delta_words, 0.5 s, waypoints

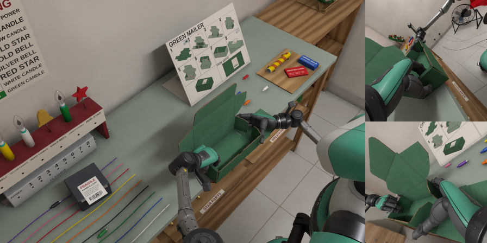R 242 1091 864, -70 9 -71, -71 2 70, 96, tips 15 -29 114, 21 123 113, 4 120 116, -12 120 114, -27 112 97. L 92 1092 701, 6 97 23, -77 19 -61, 19, tips 15 -29 123, 22 -64 125, 6 -62 126, -10 -44 57, -22 -42 51. Base. Camera 1142, 0 76 64, 100 0 0

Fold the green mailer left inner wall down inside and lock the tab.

R right 1 down 6 away 2 tipnear 2t500501500i500499500m500499500r500500500l499502498 L down 1 away 2 tipnear 4 ccw 1 tipleft 4 close 1t500498499i500500500m500500500r500500501l500500501 B500500500
